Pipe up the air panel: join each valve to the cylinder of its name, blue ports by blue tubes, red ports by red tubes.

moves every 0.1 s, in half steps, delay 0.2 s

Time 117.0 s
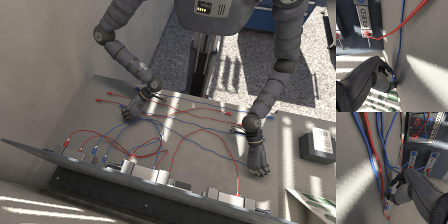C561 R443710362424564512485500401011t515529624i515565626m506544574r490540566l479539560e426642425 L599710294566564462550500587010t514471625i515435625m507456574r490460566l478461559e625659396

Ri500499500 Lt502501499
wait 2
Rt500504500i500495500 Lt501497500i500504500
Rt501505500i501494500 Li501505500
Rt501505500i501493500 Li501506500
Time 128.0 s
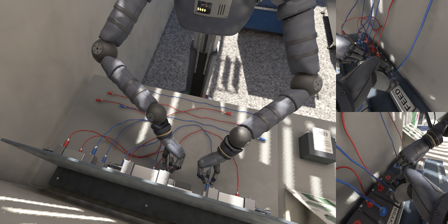C561 R499684290471564428596515475000t515536625i516558626m507544574r490540566l478539559e438629386 L536693281499562421593471476001t515465625i516441626m506456574r490459566l478461559e621638356

R500500500t500506498i500494498r500500499 Lt500498500i500504500
Rt500509496i501491496m500500497r500500497l501500497 L499500498t500495498i500505498m500500499
R496500495500496500500 L500500492500504500500t500491496i501508496m500500497r500500497l501500497
R494500489502494499500t501509497i502490497m500500497r500500497 L498498486502506499500
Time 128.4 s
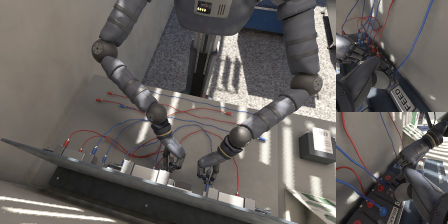C561 R499684290471564428596515475000t515537625i516557626m507544574r490540565l479539559e438629386 L536693281499562421593471476000t515463625i516444627m506456574r490459566l478461559e621638356

R493498485502494499500m500500497r500500497l500500498 L500496485502506499500t500489497i502510497m500500497r500500497
R495498483500494500500t500510497m500500497r500500497l500500498 L497496484500506500500t500489497i502511497m500500497r500500497l501500498
R495498483i501490497m500500497r500500497l500500498 L497498482500504500500m500500497l501499498
R496498480500498500500m500500497r500500497l501501498 L497498482500504500500m500500497r500500497l500500498
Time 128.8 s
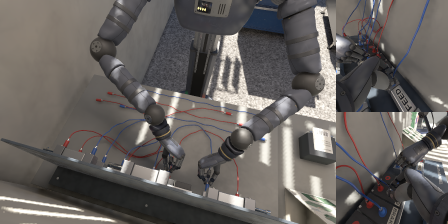C561 R499684289475564428597515480000t516537624i517556626m507544569r490540561l479540556e437626384 L536693280497563422592471472000t516461624i517444626m506456570r490459562l479461556e621636354

R496500480500498500500m500500497l500501498 L497498482m500500497r500500497l500500498
hold
Rm500500497r499501498l500501498 L498500482500500500500m500500497r500499497l500499498
hold
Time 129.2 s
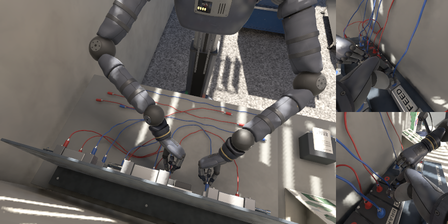C561 R500683289477565427597515482000t517538624i516556626m507544565r491540558l479540553e437624383 L536693280495563423591471470000t518460624i517443626m506456566r490459559l479460553e621635352

hold
Rm500501499r500502499l500501499 Lm500499498r499499499l500499499
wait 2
R490502480 L500500479
R489502478500498500500 L501502477500502500500
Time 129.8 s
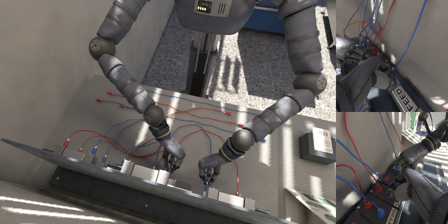C561 R500683289477565427597515482000t517538624i516556626m507545563r490542556l478542551e437624382 L536693280495564423591471470000t518460624i517443626m506455563r490458556l478459551e621635352

R485502473500494500500 L501502470500506500500
R481502466500490500500 L501500462502510499500
R477502461501490502500 L499498456502510499500
R476500457500492500500t497508498i501491497 L496496453500508500500
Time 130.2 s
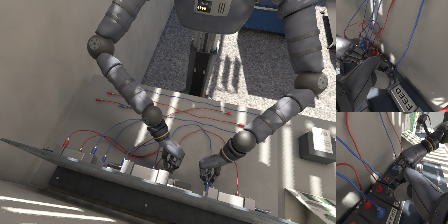C561 R499684289480566427598515487000t519538624i517556626m507545563r490542556l478542551e436620380 L537693279492565425589471465000t519460624i517443626m506455563r490458556l478459551e620633350

R476500457498496501500t497508498m500500501r500500501l500499501 L496500459
R479500459
hold
hold
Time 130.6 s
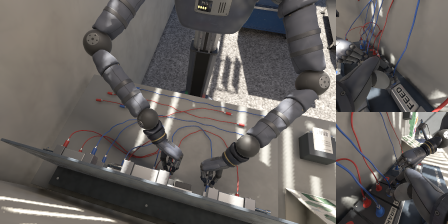C561 R498683287484566427599514492000t520540624i517558627m507545563r490542557l478542551e436615377 L537693278489566426587471461000t519459624i517442627m506455563r490458556l478459551e619631349

Rt496506498m500499502r500500501l501500501
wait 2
R493504490500502500500t498503499i500494498m500501500 L500500487498500501500t497494498i501512496m500500501r500499500
R501500510500500500500t500499500i500499500m500501499r500500499l500500499 L503500510500500500500t496502500i500504498m500502503r500501502l500500502
R504500513i500501500 L502500514t496510501i499497499m500500506r500502507l501502507
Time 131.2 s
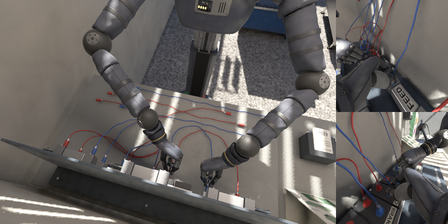C561 R498683288484566427599515492000t520540624i517559627m507544565r490542558l479541553e435615378 L537692278489566426587471461000t519459624i517442627m506455563r490458556l478459551e620631349

R503494518t501498500i500503500m500500499 L503494518t497511500i498493499m500501506r500502508l500501505
R509476535t501496500i500503500 L509476535t497511500i498492499r500501506l500501503
R508460552500502500500t499491500i499507499m500500502r500500502l500499502 L515462554500498500500t499505500i499496500m500500502r500499503l500500502
R492454568500510500500t497492500i499505499m500498504r500500504l501498503 L520464569499488503500m500500502r500500502
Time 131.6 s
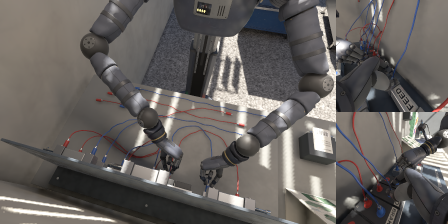C561 R499683289484566427599514492000t520539624i516561627m507545564r490542557l478541552e433617380 L537692279489566426587471461004t516466624i516439626m507456568r490460562l478460557e623631350

R469454575498520501500t496494500i499502499m500499503r500499503l501499505 L522476577499478504500m500500502
R444462576497528499500m500498505r500497504l500500503 L521490573497470505500m500500502l501500501
R429470573495534497500r500498504l500500503 L520500565495464506500m500500502
R423474570495538497500m500499504 L519506561495462506500m500500502
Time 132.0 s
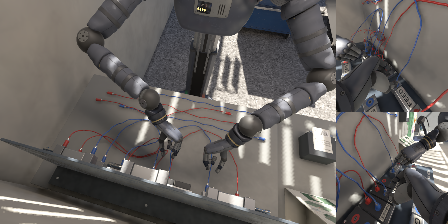C561 R495672305477566428597514482010t517530624i515566626m507543568r490541561l479540556e423621396 L542685295496566425592473471011t515472624i515435626m507456571r490460566l478460558e635635361

R425476568497538499500r500500502l500500502 L519508559494464506500l500501501
R424478566497536499500t499500500m499501502r500500502 L520510559494464506500m499500501
R425482568496536499500l500500501 L522510558495462506500
R423490568496538499500r500501501e472480570 L520508559495462506500m500500501
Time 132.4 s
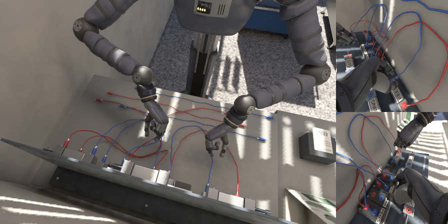C561 R480667319462565434590512459010t516529624i515566626m507542572r490539564l478540558e416623410 L546686307511564424597476494011t515472624i515435626m507456573r490460566l479461559e636643372

R423500568497538499500m500501501l501499501 L520508559495464506500
R424516566497536499500 L520508559495464506500
R426530565497536499500 L520508557494464506500
R426536565497536499500 L520508559493462504500
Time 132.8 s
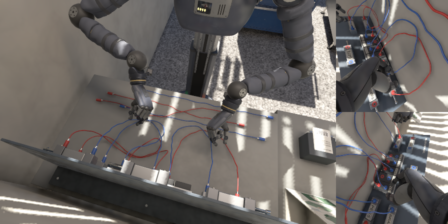C561 R463665334446564445576509436010t515529624i515566626m506543573r490540566l479539559e410619426 L552688320529563427596481522011t515471624i515435626m506457574r490460566l479461560e634652389

R426538565496536501500 L520508559495462504500
R426540563496536501500 L520508557495464506500e477518566
R426542563497534499500 L520508557495464506500e478512564
R425542561497534499500 L520508557495464506500
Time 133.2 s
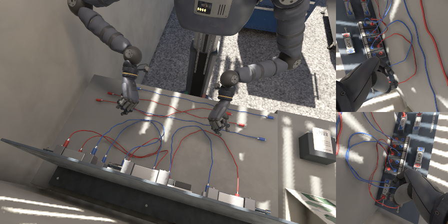C561 R444673351432563462554506416011t515529624i515566626m506543574r490540566l479539560e407614442 L558690335547562437585487551011t515471624i515435626m507456574r490460566l479461560e628659409

R426542563497536499500 L522508556495464506500
R427544563497536499500 L522508558495464504500
R426542563497534499500 L522508558495464504500
R425542561496534499500 L522508556497464505500
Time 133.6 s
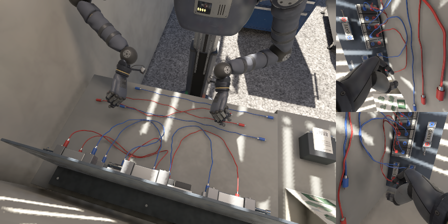C561 R430681363426563477533504406011t515529624i515566626m506543574r490540566l479539560e406610447 L562692346558562448571493570011t515471624i515435626m507456574r490460566l479461560e625660420

R428542558496534499500 L521510552497464505500
R440544550497528499500 L519516547495468506500
R454546540499522498500 L517524541497474503500e488496527
R474548523499514498500 L510536526499484503500
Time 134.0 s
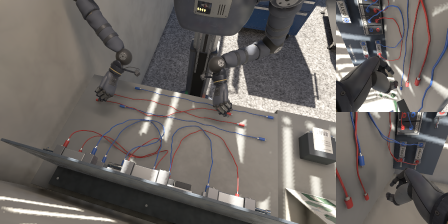C561 R414690377423564494508501400011t515529624i515566626m506543574r490540566l479539560e406608451 L567693358568564463550497586011t515471624i515435626m507456574r490460566l479461560e619659433

R490544509500506500500e508526491 L506542511
R499526503 L503528501500498500500
R500508500
hold
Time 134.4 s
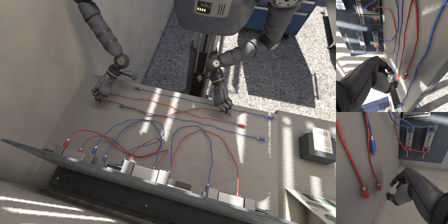C561 R407701384423564502497500400011t515529624i515566626m506543574r490540566l479539560e407612450 L570701365570565471539500592011t515471624i515435626m507456574r490460566l479461560e617659436

hold
hold
L500500500
hold
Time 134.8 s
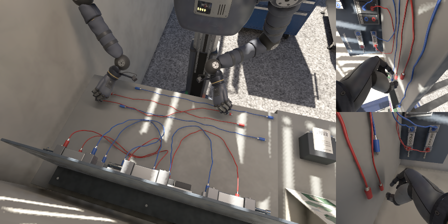C561 R407702384423564502497500400011t515529624i515566626m506543574r490540566l479539560e407612451 L570702365571565471538500592011t515471624i515435626m507456574r490460566l479461560e617659436

hold
R501520497 L503520501500504500500
R501538497500498500500 L505540503499506498500
R502540499 L504540501
R500532500 L502530499500502500500
R502518499 L500518500
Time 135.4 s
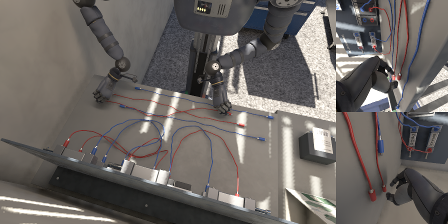C561 R407707383423564502498500400011t515529624i515566626m506543574r490540566l479539560e409616450 L571707365570564469541500591011t515471624i515435626m507456574r490460566l479461560e618659436

hold
Ri500499500
Lt501500500
hold
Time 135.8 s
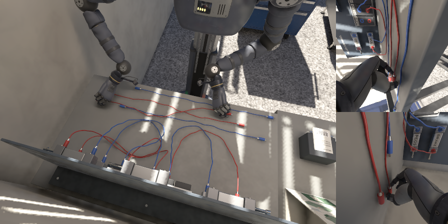C561 R407710383423564501498500400011t515529624i515566626m506543574r490540566l479539560e410618450 L571710365570564468541500591011t514471624i515435625m507456574r490460566l479461560e618659435

Rt501499500
Lt502500500
Ri500498499
Rt501503500i501494499 Lt502495500i501504500
Rt501504500i501494500 Lt501495500i501505500
Lt501495500i501506500
Rt500504500i500495500 Lt501495500i501507500
R498502501t500504500i501493499 Lt500495500i501508499
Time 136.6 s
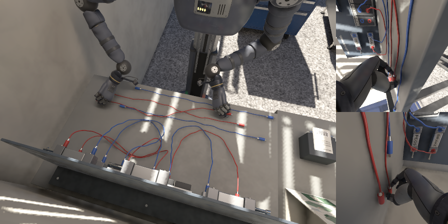C561 R407710383423564501498500400007t515531624i515562626m506543574r490540566l479539560e410618450 L570709365570564468541500591007t514468624i515436626m507456574r490460566l479461560e618659435

Lt500495500i501509499
Lt500499500i501507499
Rt501509497i502489496m500500498r500500498l500501498 Lt501493497i502512496m500500499r500500499l500500499
Rt502515494i503483493m500500497r500500497l500500497 Lt502486495i503518494m500500497r500500497l501500497
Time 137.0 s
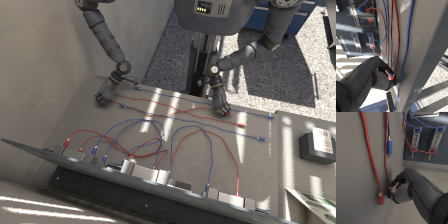C561 R407709383423564501498500400003t515533625i516559626m506543574r490540566l479539560e410618450 L570709365570564468541501591002t514465625i515439627m507456574r490460566l479461560e618659435

Rt502516494i503482493m500500497l501500497 Lt503482493i504521491
Rt502517494m500500497r500500497l501500497 Lt502483494i504520492m500500497r500500497l501499497
Rm500500497r500500497 Lt502483494i504521492m500500497r500500497l501499497
Rm500500497l500500498 Lm500500497r500500497
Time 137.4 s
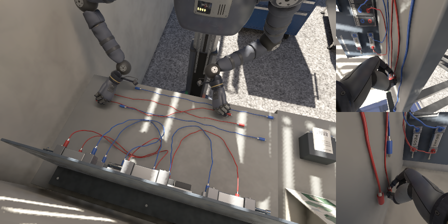C561 R407710383423564501498500400002t515534624i516558625m506544571r491540563l479539557e410618450 L570709364570564468541501591000t515464624i516441626m507456572r490460564l479461557e618659435

Rm500500497r499500497l500500498 Lm500500497r500500497l500500498
hold
R500498500m500500497r500501497l500501498 L501504504m500500497r500499497l500500498
R501480502502496499500 L501486504504504499500
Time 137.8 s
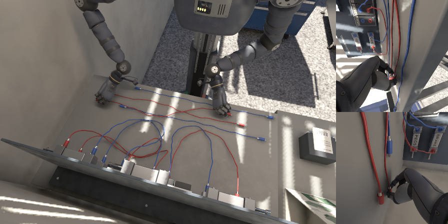C561 R407710383423564501498500400002t515534624i516558625m506544568r490540560l479539554e410618450 L571709364570564468541501591000t515464624i517441626m507456568r490460560l479460554e618659435

R502458499503490501500t502514496i503486495m500500497r500501498l500501498 L501466504504508499500t503483494m500500497r500499498l500499498
R510442491503482503500t501509497i502491497r500501499 L501450496503516497500t503485495i501517494m500500497r500499498
R521436479505472503500t501507498i501492498m500501498l500501499 L502448485505526494500t502490497i499512496m500499498l500499499
R537436459505468503500r499502499 L501454464505532494500t502492498i499510497r500499499l500499499
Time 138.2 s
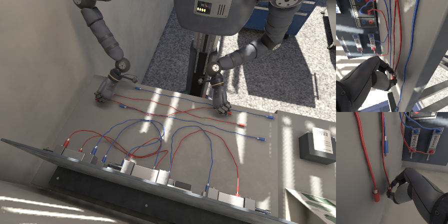C561 R407704383423564498503501400002t515534624i517558626m506544564r490541557l479541552e407611451 L571704365569564466545499589000t515464624i518441626m507456565r490459557l479460552e621657436

R551440442506468505500 L498460442505532494500r499498500l500499500e542498447
R559444435508468504500m500500501 L499464431505532494500t502491497
R561444433508468504500 L499466429505534494500t502489497i502511497
R559442435508468504500t501509498 L499466431505534494500t502488496i502513496
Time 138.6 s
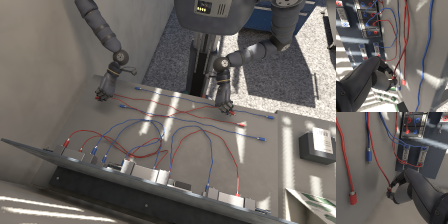C561 R416690373423562483526506404003t515534624i516558626m506545563r490543556l478541551e405605450 L570694355563562453564494577002t515465625i516441626m507455563r490458556l478458551e630656426

R559442435506466505500t501510497i502489496 L499464431505534494500t502486496i502515495r500500499
R559446435506466505500t501512496i502488495m500500499 L499464431505532494500t502484495i503516494
R561448433508466504500t502514496i503486495 L499466429505532494500t502483494i503518493
R562452430508466504500t502516495i502485495 L499466429505534494500t502481493i503519493
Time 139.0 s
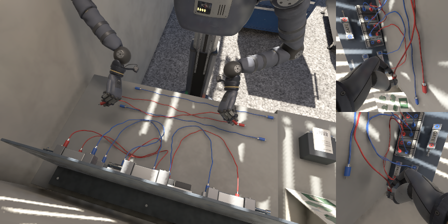C561 R428679360427561470546511412003t515534624i516558626m506545564r490543556l478541551e405606447 L570688342553561442579489560002t516465625i516441627m507455563r490457556l478458551e636654415

R562456430508466504500t502518494i502484494 L499466429505534494500
R564462430508464504500t502517494e504516444 L501466430505534494500
R564470430507464502500i503483493 L501466430505534494500t502482493
R562486430508464504500 L499466431505534496500
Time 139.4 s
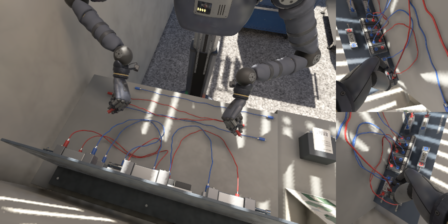C561 R441669344434561456566518427002t515534624i516557626m507545563r490543556l478541551e405610439 L569680326540561432591483538001t516464625i516441626m507455563r490457556l478458551e644648398

R562506430508464504500 L499466429507532496500
R560532431508466504500 L499466429506532494500
R557550434505468503500 L499466429505534494500
R556562438505468503500 L501466430505534494500
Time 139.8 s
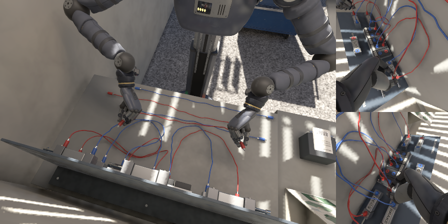C561 R456666329446562443582524448002t515534624i516557626m507545563r490543556l478541551e408614424 L568673310525562426596478514001t516464624i516441626m507455563r490457556l478458551e650636382

R553566441505470503500 L501466430505534496500
R545574448505474503500 L498470425505532496500
R533578452505478503500 L494476422505530496500
R515568449503486501500 L491490425503522497500
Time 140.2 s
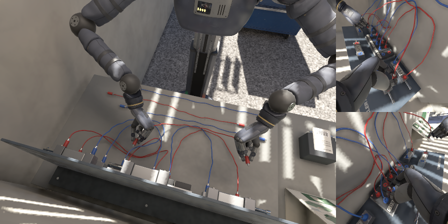C561 R470680313460564434592528472002t515534624i516557626m507545563r490543556l478541551e418622406 L567665293507564423595473486001t516464624i516441626m507455563r490457556l478458551e651622366

R500550446 L487506433501514497500
R491534450 L488516447501508497500t501488496i503515495m500500499l500500499
R489524459 L490516461t500492498i502510497
R493512477t502515495i502486495 L494510481l501500500
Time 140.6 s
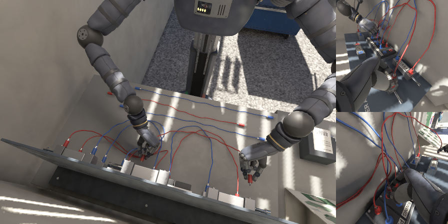C561 R472694301465565432593529480002t515534624i516557626m507545563r490543556l478541551e425625396 L565664277498565424592471472001t516464624i516441626m507455563r490457556l478458551e644621357

R498502494t501509497i501492497 Lt500491497m500500501
Rt501508498i501493498 Lr500500501
hold
Rm500500501
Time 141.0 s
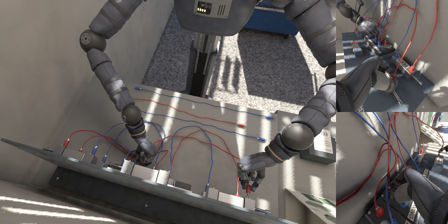C561 R471696297465565432594529480003t515534624i516558626m507545563r490543556l478541551e426624394 L564666273498566425591471472002t515465625i516441627m507455563r490457556l478458551e641622356

hold
hold
R499500496494494502500t502512496i502488496r500500501 L498492494498504501500t502486496i502514495
R498500494490492503500t502514495i502486495 L495486491496508501500t502484495i502516494
